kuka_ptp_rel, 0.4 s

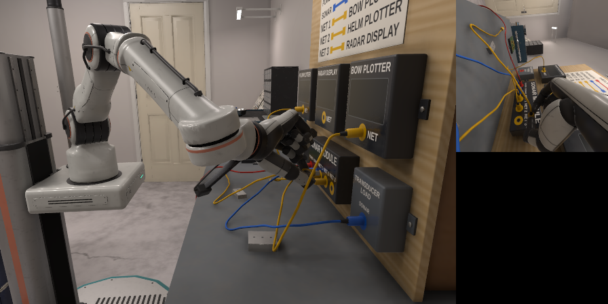R joints 53 48 70 -72 -107 47, 655 -371 983, 80 13 -58, 10 93 36, 2, tips 24 50 154, 26 81 156, 9 64 88, -14 62 78, -32 60 71. Torso joints 456. Base. Camera 448 -959 1175, 5 97 -23, 100 -5 -1

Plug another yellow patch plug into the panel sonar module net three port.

PTP_REL {A1 -1.07, A2 1.60, A3 0.15, A4 0.27, A5 0.94, A6 -2.70}
GRIP(0.0)
